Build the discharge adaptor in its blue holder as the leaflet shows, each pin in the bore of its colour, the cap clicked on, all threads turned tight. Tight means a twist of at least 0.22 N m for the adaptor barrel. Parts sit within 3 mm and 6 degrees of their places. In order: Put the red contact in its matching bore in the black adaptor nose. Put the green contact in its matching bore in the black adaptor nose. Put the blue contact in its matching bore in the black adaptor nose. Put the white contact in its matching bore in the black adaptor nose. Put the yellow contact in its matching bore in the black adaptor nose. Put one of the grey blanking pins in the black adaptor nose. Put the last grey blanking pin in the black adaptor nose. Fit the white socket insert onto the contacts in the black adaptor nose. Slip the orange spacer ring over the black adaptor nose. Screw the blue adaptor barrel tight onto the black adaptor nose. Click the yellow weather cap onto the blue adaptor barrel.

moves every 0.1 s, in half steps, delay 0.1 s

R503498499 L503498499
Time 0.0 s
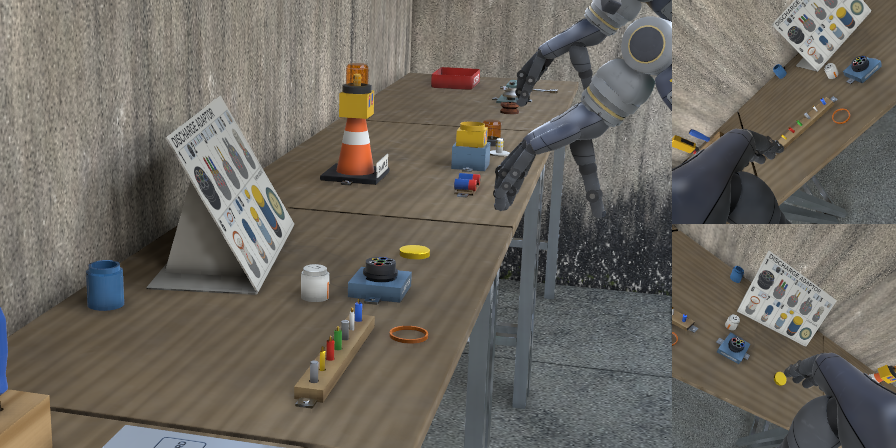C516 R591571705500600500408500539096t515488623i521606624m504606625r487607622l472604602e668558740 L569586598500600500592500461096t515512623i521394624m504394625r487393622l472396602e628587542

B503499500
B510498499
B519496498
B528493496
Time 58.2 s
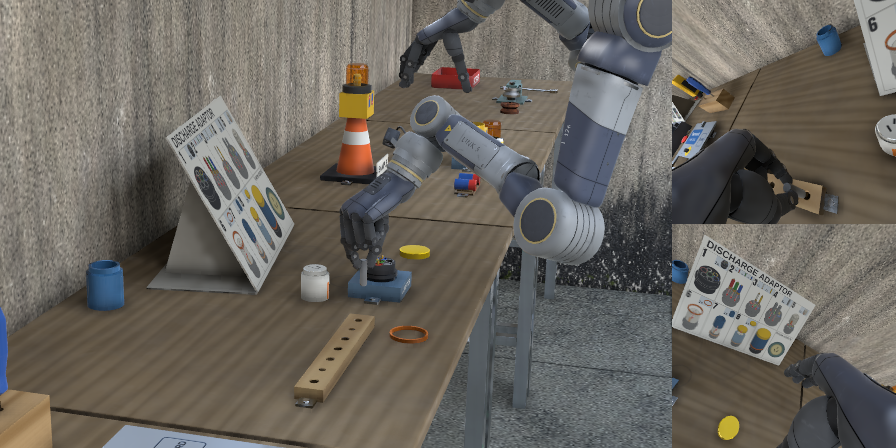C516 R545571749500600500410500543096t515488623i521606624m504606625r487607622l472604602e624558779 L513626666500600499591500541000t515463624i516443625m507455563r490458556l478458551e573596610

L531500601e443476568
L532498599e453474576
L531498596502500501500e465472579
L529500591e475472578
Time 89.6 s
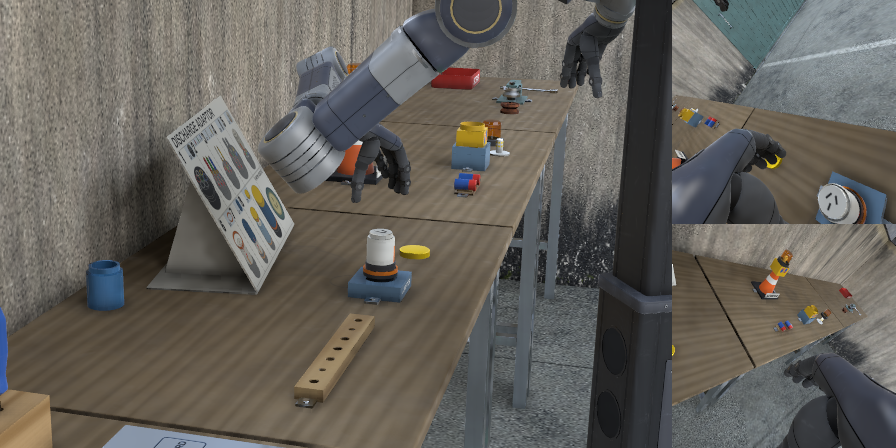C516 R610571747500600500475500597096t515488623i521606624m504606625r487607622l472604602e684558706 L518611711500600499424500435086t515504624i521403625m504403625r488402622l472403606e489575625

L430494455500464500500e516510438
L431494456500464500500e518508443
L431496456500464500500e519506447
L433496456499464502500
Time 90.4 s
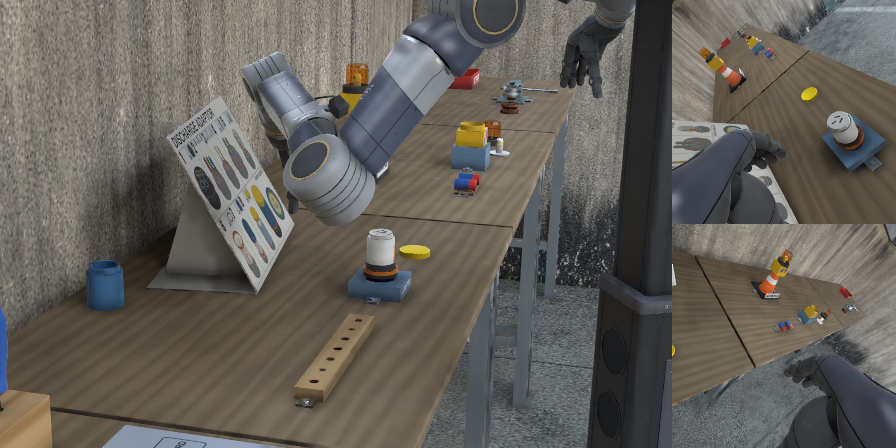C516 R610571747500600500475500597096t515488623i521606624m504606625r487607622l472604602e684558707 L487610692501600500470500405086t515504624i521403625m504403625r488402622l472403606e499580599

L430500464500464500500e511498477
L428502465499464502500e507496481
L424506470499464502500e504498489
L426508475500464500500e501498496
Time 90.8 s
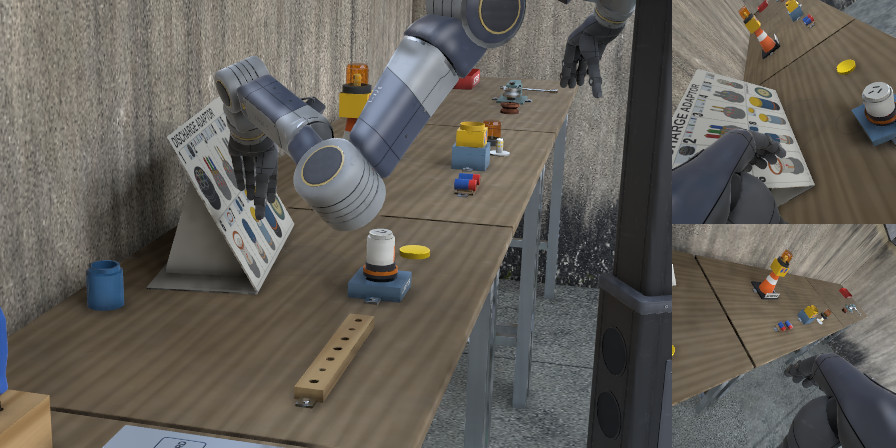C516 R610571747500600500475500597096t515488623i521606624m504606625r487607622l472604602e684558707 L471610685501600500498500400086t515504624i521403625m504403625r488402622l472403606e502580594

L423512478499464502500e497498501
L419514483501464503500e491496505
L416518488502464501500
L414522494500464500500
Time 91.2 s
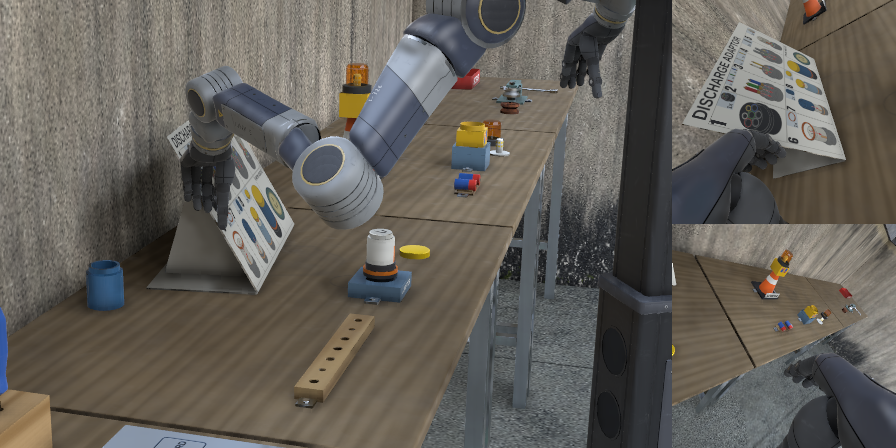C516 R610571747500600500475500597096t515488623i521606624m504606625r487607622l472604602e684558707 L452614681501600500526500403086t515504624i521403625m504403625r488402622l472403606e502579594

L410526499499464502500
L408530504501464503500
L408532511501466503500e463482539
L407534513499468502500e458474546
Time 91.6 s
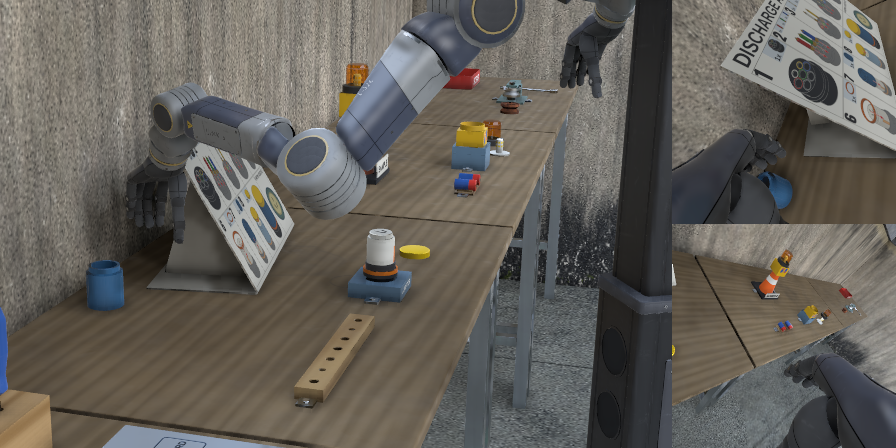C516 R610571747500600500475500597096t515488623i521606624m504606625r487607622l472604602e684558707 L432620681501600500551500414086t515504624i521403625m504403625r488402622l472403606e496578600

L407534513499472502500e459474555
L416532512501478503500e464476559
L436522509501484503500e472478549
L458512507501488503500
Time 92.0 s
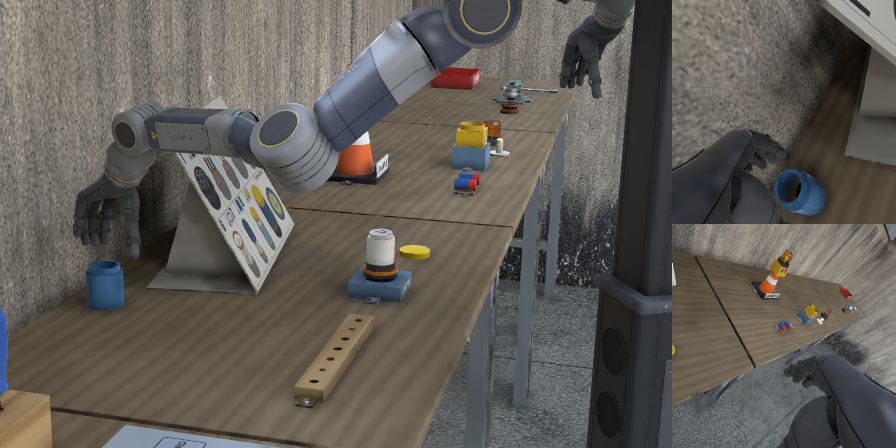C516 R610571747500600500475500597096t515488623i521606624m504606625r487607622l472604602e684558707 L412628684501600500567499426086t515504624i521403625m504403625r488402622l472403606e487572611

L481504503
hold
L503498499499500502500
hold
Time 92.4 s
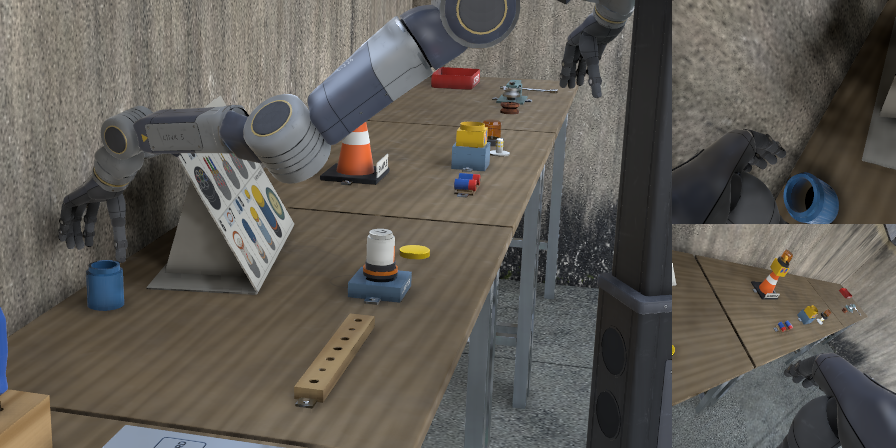C516 R610571747500600500475500597096t515488623i521606624m504606625r487607622l472604602e684558706 L408629684500600500570500429086t515504624i521403625m504403625r488402622l472403606e485570616

L503500499t500495500i500504500m500505500r500503500l500504502
L505510498i500505500r500504500
L508524497t500495500i500505500m500506500
L507534498t500496500m500502500r500505500
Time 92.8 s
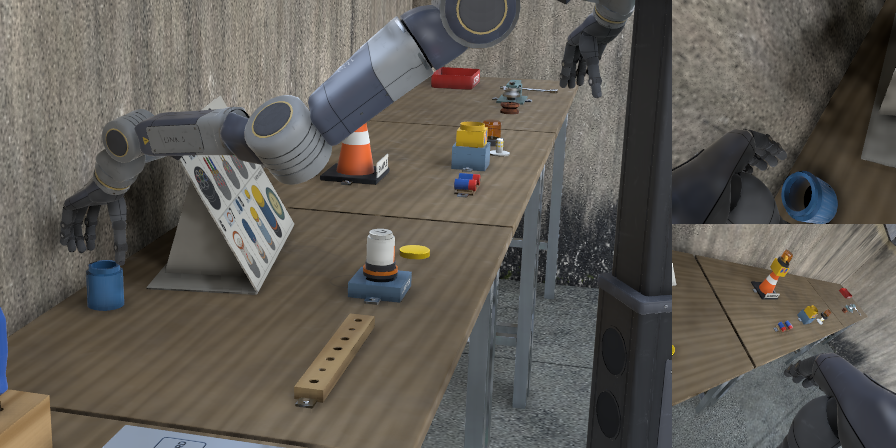C516 R610571747500600500475500597096t515488623i521606624m504606625r487607622l472604602e684558707 L408631684500600500570500429077t515500624i521407625m504408625r488405622l472407608e485570616

L504538500t501484500i499508500m500505500
L503534499t500495500i500503500m500502500
L503528499t500502500i500499500m500500501
L503514499i500497500m500498500
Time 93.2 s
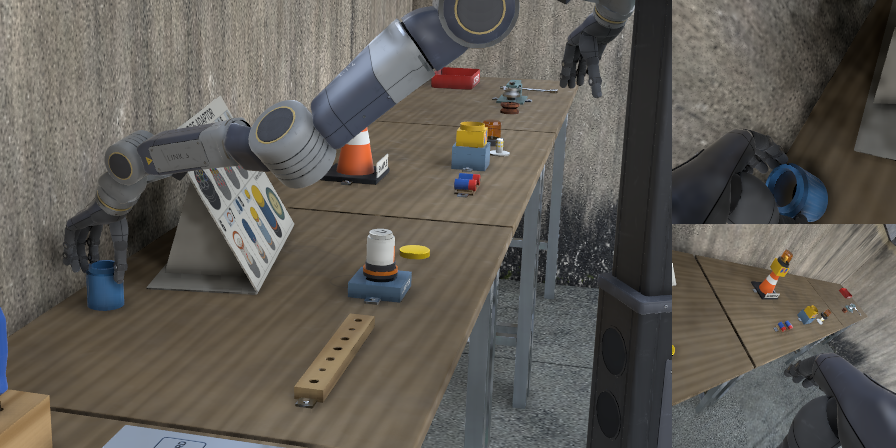C516 R610571747500600500475500597096t515488623i521606624m504606625r487607622l472604602e684558707 L409639684500600500570500429063t515490625i521413625m504412625r488409622l472408608e487572619

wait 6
L503496499
hold
hold
hold
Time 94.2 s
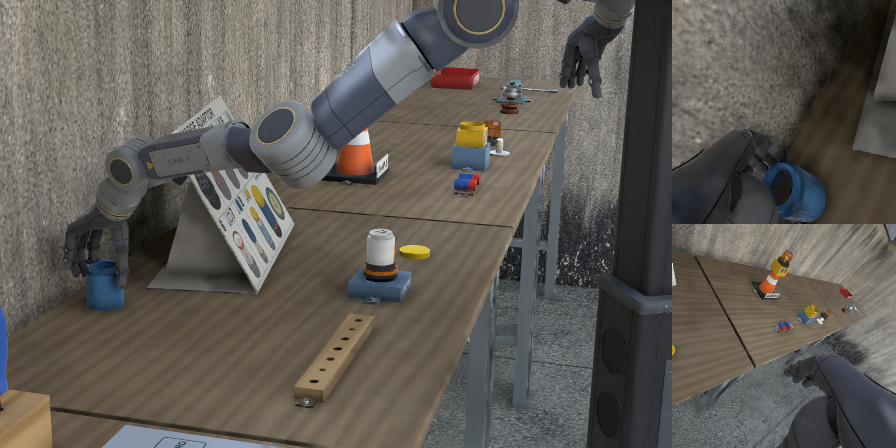C516 R610571747500600500475500597096t515488623i521606624m504606625r487607622l472604602e684558707 L409641684500600500570500429071t515496625i521410625m504410625r488409622l472408608e487572619

Lt500492500i500508500m500508500r500508500l500508501
Lt500495500i500502500m500501500r500506500l500505501
Lt501479499i500510500m500505500r500505500l500504500
Lt500496500i500505500m500505500r500504500l500499499
Lt500502500m500505500r500505500l499498498
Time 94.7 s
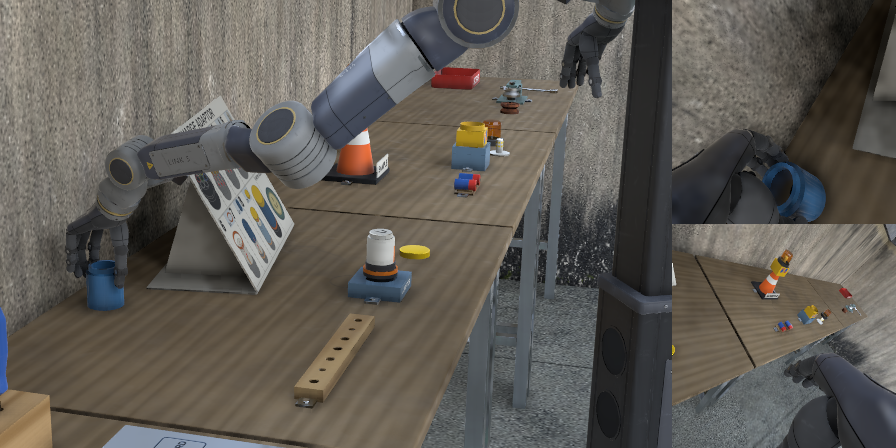C516 R610571747500600500475500597096t515488623i521606624m504606625r487607622l472604602e684558707 L409641684500600500570500429058t515488625i521415626m504413625r488415622l473417611e487572619

Lt500500499i500501500m499500500
Lt502477496i500508499m500504499l499502498
Lt504459489i500516498m500509499
Lt504456485i499523496m500512498
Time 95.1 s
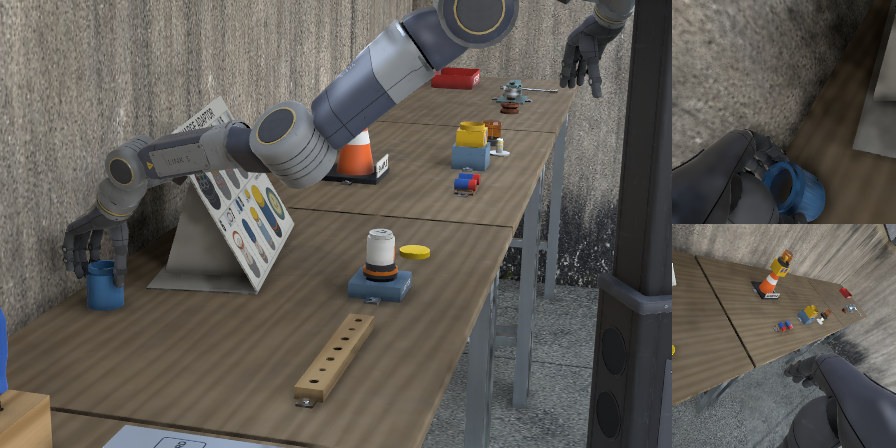C516 R610571747500600500475500597096t515488623i521606624m504606625r487607622l472604602e684558707 L409641684500600500570500429053t515485624i521417626m504417625r488420622l472416609e487572619

Lt503465489i499522497m500512498
L505488498t502470491i499521497m501513497r500503500l500502500
L505472498t501476494i499518498m501510498
L520454497500496500500t500483497i499514499m501508499
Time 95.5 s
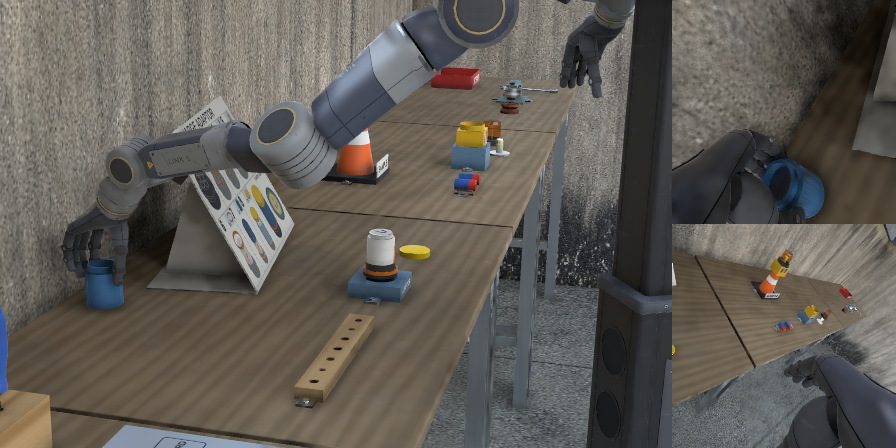C516 R610571747500600500475500597096t515488623i521606624m504606625r487607622l472604602e684558707 L409640684500600500570500429051t516481624i522416625m503416625r488421622l472419609e487573619

L548438499500490500500t500488498i499510499m501506499
L573438501500486500500t499492499i499508500m501505500e525518448
L588442500500482500500t500493499i499506500m501504500
L594448501500480500500t500491499i499507500m500505500
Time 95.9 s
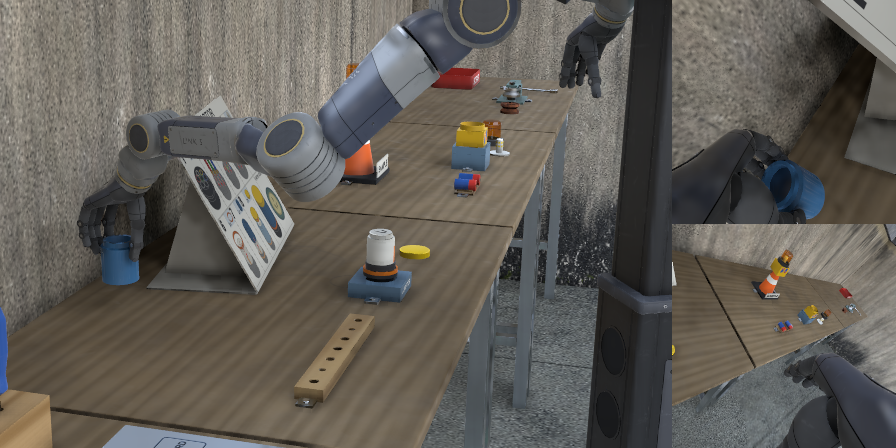C516 R610571747500600500475500597096t515488623i521606624m504606625r487607622l472604602e684558706 L418628685499600500575500433052t515484624i521416625m504416625r488423622l472420609e491575609

L594450501501478498500t501486498i499509499m500506499
L594452501499476497500t501481497i499511499m500507499e536528491
L596454501499476497500e530524499
L596452501501476498500l500501500e526522506
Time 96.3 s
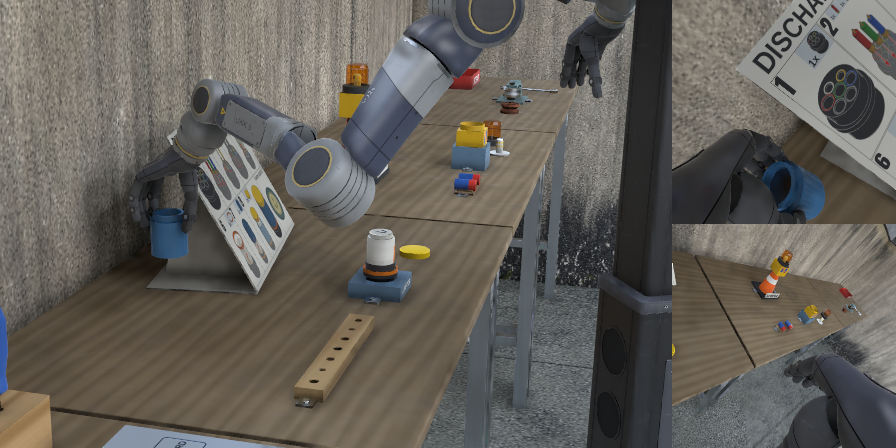C516 R610571747500600500475500597096t515488623i521606624m504606625r487607622l472604602e684558707 L438617685499600500585501447052t515484624i521417625m503417625r488423622l472420609e500582604

L595452499498476499500t501482497e521518513
L595454499498478499500t501483497m501506499e513514520
L597456504499480497500t501484498e508512524
L598460507499484497500i500510500e501510530
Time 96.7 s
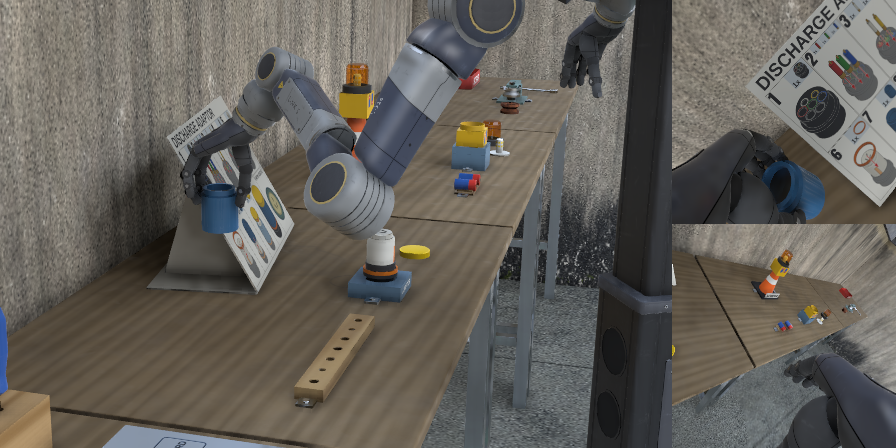C516 R610571747500600500475500597096t515488623i521606624m504606625r487607622l472604602e684558707 L459607685499600500593501463052t515484624i521417625m503417625r488423622l472421609e506587606

L600466507498488499500e499508534
L603476513t500485497i500509499e500506539
L602484519499498497500e499506545
L602496525e502506550
